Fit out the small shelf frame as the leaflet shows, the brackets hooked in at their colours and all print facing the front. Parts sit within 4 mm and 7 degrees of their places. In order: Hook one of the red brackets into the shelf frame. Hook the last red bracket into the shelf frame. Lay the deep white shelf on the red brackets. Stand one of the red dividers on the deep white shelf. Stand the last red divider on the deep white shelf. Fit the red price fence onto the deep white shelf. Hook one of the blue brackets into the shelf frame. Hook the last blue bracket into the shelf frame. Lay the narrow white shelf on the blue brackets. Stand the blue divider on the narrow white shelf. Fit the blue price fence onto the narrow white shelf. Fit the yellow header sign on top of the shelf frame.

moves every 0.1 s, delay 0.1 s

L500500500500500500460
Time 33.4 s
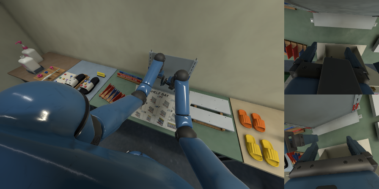C552 R553643379498589545586525456094e553626281 L528650399500600500588500453094e492616332

R496499498500499500500 L499503503500497499460
R490498494500498500500 L498507509500493498460
R485497492500497500500 L495511513499489496460
R482496492500497500500 L492512515498486495460
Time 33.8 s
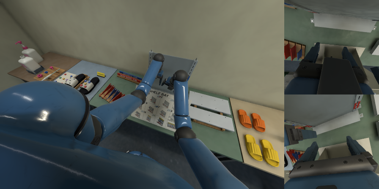C552 R550642378497589545587525458094e552627281 L528652401502600500591498459068e492615333

R484497493500498500500 L488511513497484494467
R489498495500498500500 L486509510497482494500
R495499497 L485507507497482495500
R498499498 L485505506497483495500
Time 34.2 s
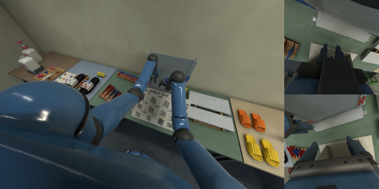C552 R544641375495589545589525461094e550628279 L522657407512599497598488487028e486615336

L484505505496483495500
L483504505496482495500
L483504504496482495500
L483504504496483495500
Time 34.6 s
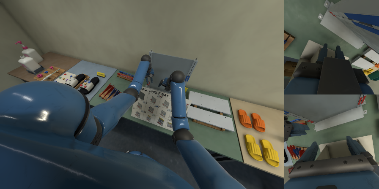C552 R544641375495589545589525461094e550628279 L514659409521598495597480515028e479617337

L483504504496483495500
L483503504496483495500
L484503503496483495500
L484504503496482495500
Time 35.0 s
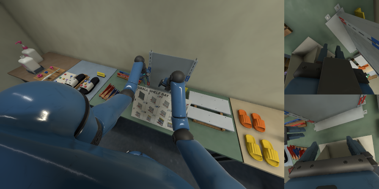C552 R544641375495589545589525461094e550628279 L508661411528596495589475537028e474618337

L483505503496482495500
L483505504496483495500
L483505504497483495500
L484505503496483495500
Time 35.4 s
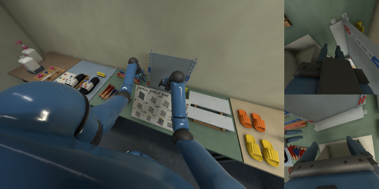C552 R544641375495589545589525461094e550628279 L501663412536593498574472561028e468621336

L485505503496484495500
L487504503497486496500
L490503502498490497500
L493501502499493498500
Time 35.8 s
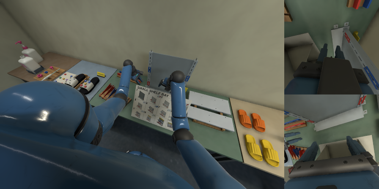C552 R544641375495589545589525461094e550628279 L494665413542590503556471578028e463625334

L497501501499496499500
hold
L500500499
hold
hold
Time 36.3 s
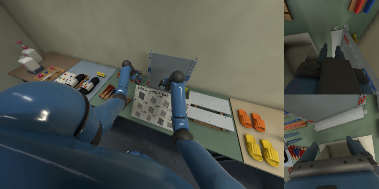C552 R544641375495589545589525461094e550628279 L493665414544590504552472581028e462625333

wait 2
B504500502
B509500506
L500500501 B516499510
B521499514
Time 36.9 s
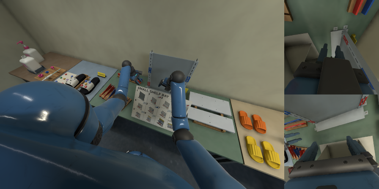C552 R544641375495589545589525461094e550629279 L493665414544590504552471581028e462625333

B525499516
B527499518
B528499518
B528499519
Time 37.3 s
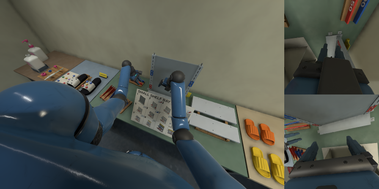C552 R544641375495589545589525461094e549628277 L493665414544590504552472581028e462625332

B527499518
B524499516
B520499513
B515499510
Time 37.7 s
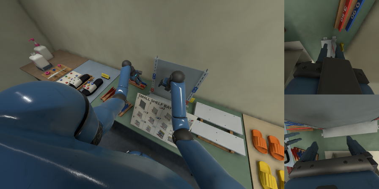C552 R544641375495589545589525461094e549628277 L493666414544590504552472581028e462625332

B509500506
hold
hold
hold
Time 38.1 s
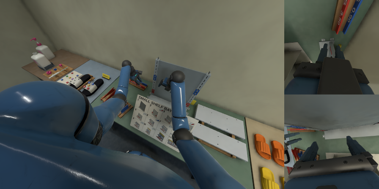C552 R544641375495589545589525461094e549628279 L493666414544590503552472581028e462625333

hold
hold
hold
hold
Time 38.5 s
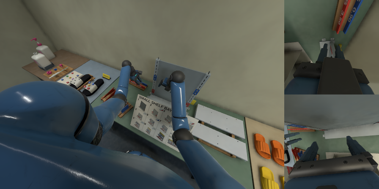C552 R544641375495589545589525461094e550628279 L493665414544590504552472581028e462625333

hold
hold
L492500498499496499500
L483502497498492497500
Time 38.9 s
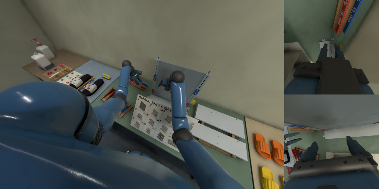C552 R544641375495589545589525461094e550628279 L493665414544590504551472581028e462625333

L473503496498489496500
L466503496497486495500
L463504495496484494500
L463504494497483494500
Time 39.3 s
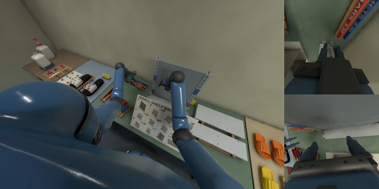C552 R544641375495589545589525461094e550628279 L480667412548587509533473590028e456630329

L463504494497483494500
L463504494496484494500
L463504494496484494500
L463504494497484495500
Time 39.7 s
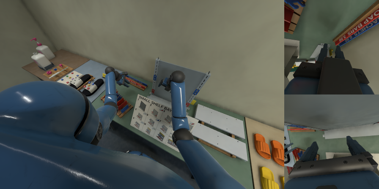C552 R544641375495589545589525461094e550628279 L464669410553583517507476597028e448634323

L463504495497484495500
L463504494496484494500
L462504494497484494500
L462504494497483495500
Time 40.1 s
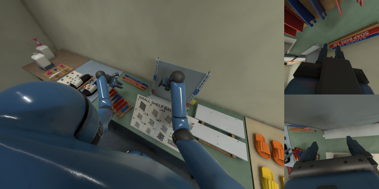C552 R544641375495589545589525461094e550628279 L447671407555579526481481596028e441637318

L463503494496483494500
L463504494496484494500
L462504494497484495500
L462504494497484495500
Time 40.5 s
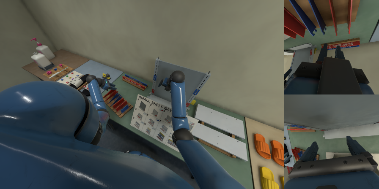C552 R544641375495589545589525461094e550628279 L431672404554576536456489589028e435639313

L462504493497484494500
L463503494497484494500
L468503494497486495500
L473502495498488497500
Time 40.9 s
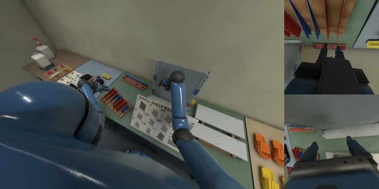C552 R544641375495589545589525461094e550628279 L414674402551573545435498576028e429639309

L481502497498492498500
L489501498499495499500
L495500499
L499500499500499500500
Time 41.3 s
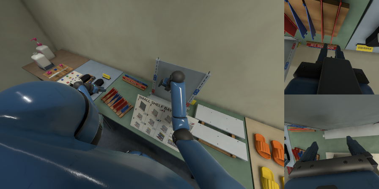C552 R544641375495589545589525461094e550628279 L407675400547573549427502568028e426639307

L500500500
hold
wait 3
L503508503
L506518506501501501500
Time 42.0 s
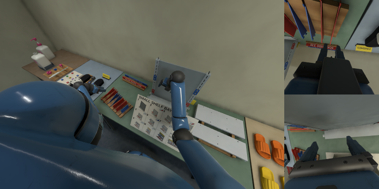C552 R544641375495589545589525461094e550628279 L407675401547573550427502568028e426639307

L508523507
L508523507
L507523506
L506522506
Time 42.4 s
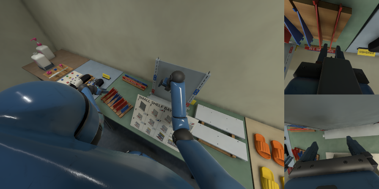C552 R544641375495589545589525461094e550628279 L411687404547573550427501569028e428639309

L505517505
L503511503
L501505502
hold
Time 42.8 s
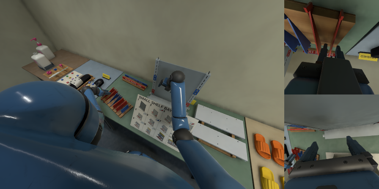C552 R544641375495589545589525461094e550628279 L412692406547573550427501569028e428638310

hold
hold
hold
L500500499500500500472
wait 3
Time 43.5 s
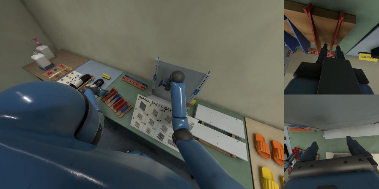C552 R544641375495589545589525461094e550628279 L412692406547573550427501569028e428638310

hold
hold
hold
hold
R509493493502502500500 L501491500501500500500
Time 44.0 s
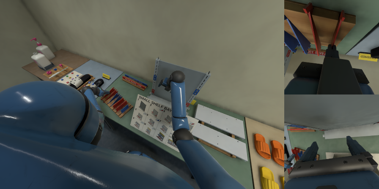C552 R544641375495589545589525461094e550628279 L412692406547573550427501568002e428638310

R518486486504504500500 L501483500501500501500
R527478478506505499500 L501478499501500501500
R534474473508506499500 L502477497502501501500
R537472471509507499500 L503482495502502501500
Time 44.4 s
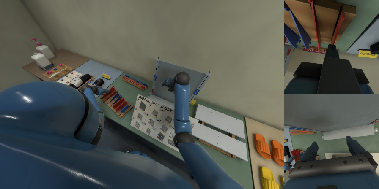C552 R551636369498587550587526458094e552632275 L412687405546573551427499568002e429639309

R536472472509507499500 L502489495501502501500
R532475475507506500500 L501495498
R527479479506506500500
R520485485504504499500
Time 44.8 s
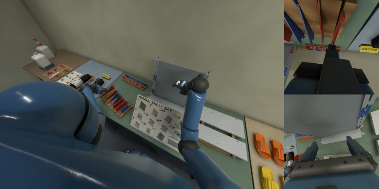C552 R566624358504579561583532453094e558637269 L413681404546573551428497570002e430640308

R512491490503502499500 L500499500501500500500
R506495495
R502498499500501500500
hold
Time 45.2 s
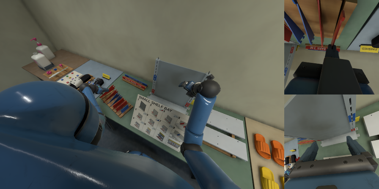C552 R572619353507576565581534452094e561638267 L413681404546572551428496570002e430640307

R499500500
hold
R500496499e500496500 L500495499e500496500
R500489499e500489500 L500488499e500489500
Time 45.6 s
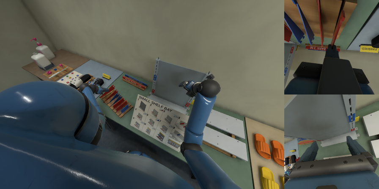C552 R572619353507576564581533451094e560638267 L413681404546572551428496570002e430640307

R500482499e500482500 L500482500e500482501
R500477499e501478501 L500477500e500479501
R500472500e501476504 L500472499e500479500
R500475500e501477503 L500474499e500479500
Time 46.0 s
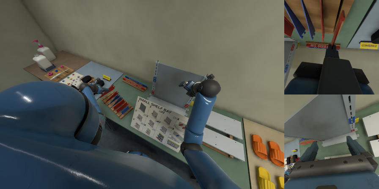C552 R572618353507576564581533451094e560638268 L413681404546572551428497570002e430640307

R500480500e500480500 L500479500e500479500
R500480500e500480500 L500479500e500479501
R500479499e500480500 L500479500e500479500
R500479499e500480499 L500480500e500479500
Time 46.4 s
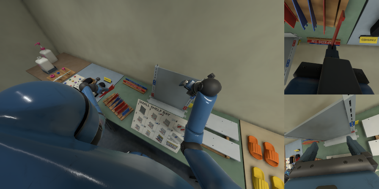C552 R572617353507576564581533451094e561636269 L413679404546572551428496570002e430639307

R500480499e500480499 L500479499e500479500
R501480500e500480499 L500479499e500479500
R501482500e500481498 L500481499e500479500
R500487500e500484496 L500487500e500481500
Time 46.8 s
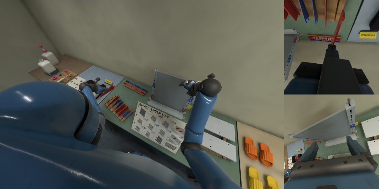C552 R572618353507576564581533451094e561637268 L413680404546572551428496570002e430640307

R500494499 L500494500e500490500
hold
R500499500
hold
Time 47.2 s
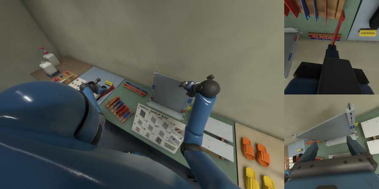C552 R572619353507576564581533451094e560638267 L413682404546572551428496570002e430640307

hold
L506499498503504500500
L512499496505508500500
L517499495508511500500
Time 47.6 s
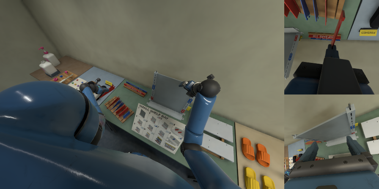C552 R572619353507576564581533451094e561638267 L415682404548571551431495573002e430641306

L521499494510514500500
L523500494511515500500
L523500493511516500500
L523500492511516500500
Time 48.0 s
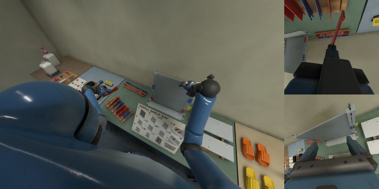C552 R572619353507576564581533451094e560638267 L423682402557565550445484582002e432642305

L523500493511515500500
L524501493511515500500
L524501492511516500500
L523500491511516500500
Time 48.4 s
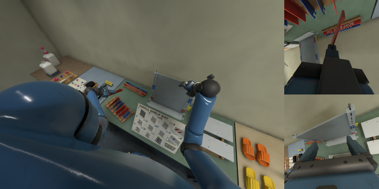C552 R572619353507576564581533451094e561638267 L433682399568557546466470589002e434644304

L523500492511515500500
L523500492511515500500
L523501491511516500500
L523500491511516500500
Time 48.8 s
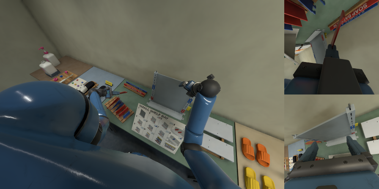C552 R572619353507576564581533451094e560638267 L443683395578550537487454588002e436644304

L522500491511515500500
L522501491511515499500
L522501491511516499500
L523501491511516500500
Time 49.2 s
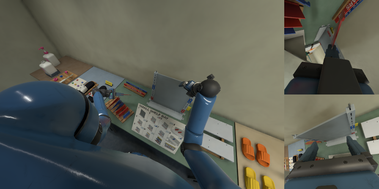C552 R572619353507576564581533451094e560638267 L453683391586544526507440580002e438644306

L522501491511515500500
L522501491511515500500
L522501490511515500500
L522501491511515500500
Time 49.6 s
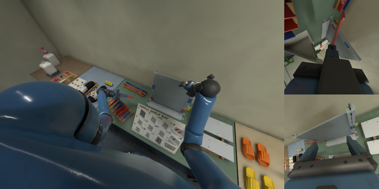C552 R572619353507576564581533451094e560638267 L463684387590541512525428564002e440643308

L521502491511516500500
L521502491511516500500
L521502491511515499500
L520502491511515499500
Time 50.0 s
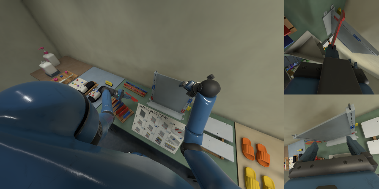C552 R572619353507576564581533451094e560638267 L473685384591541497538418544002e443641312

L520502490511516500500
L521502491511516500500
L521502491511515499500
L520502491511515499500
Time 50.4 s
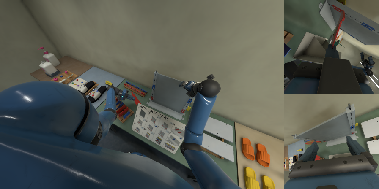C552 R572619353507576564581533451094e560638267 L482687380589542482545413519002e446640315

L520502492511515500500
L520502492511515500500
L519503491511515499500
L519503492511516499500
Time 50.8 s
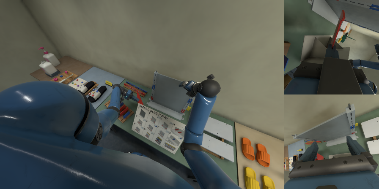C552 R572619353507576564581533451094e560638267 L491688376584546469546411493002e451638318

L519503492511516500500
L519503492511515500500
L519503492511515499500
L519503493511515499500
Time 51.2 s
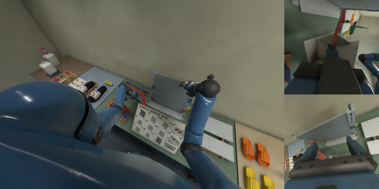C552 R572619353507576564581533451094e560638267 L500690372575551458541414468002e456637320

L519503493511515499500
L519502493511516499500
L518502493510516499500
L517502493510516500500
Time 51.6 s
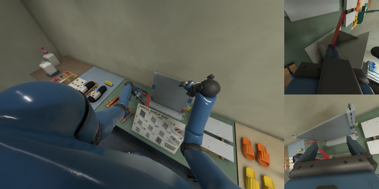C552 R572619353507576564581533451094e560638267 L508691369565558451529421446002e463636322

L517502493510515500500
L515501493509513499500
L512501494508511499500
L508501496506509499500
